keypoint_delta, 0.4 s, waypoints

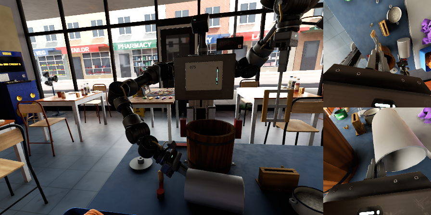R 99 427 542, 82 50 -27, -31 1 -95, 5. L 432 40 603, 0 100 0, -75 0 -66, 9. Base. Camera 482, -1 26 97, 100 5 0

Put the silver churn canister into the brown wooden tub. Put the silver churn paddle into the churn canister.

R499475500486519500490519509 L500499500507500507493500495 B500500500
